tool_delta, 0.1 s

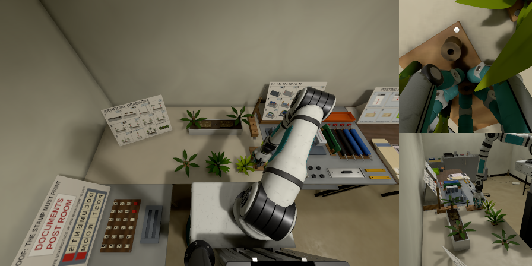R 412 1015 420, 0 100 0, -11 0 99, 15, tips 0 -16 147, 16 -5 146, 9 14 146, -9 12 146, -14 -5 145. Base. Head 0 57. Camera 1049, 0 84 54, 100 0 0

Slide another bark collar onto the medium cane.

R501501489500500504485t500507496i492502496m496491495r505493496l506502497 B500500500
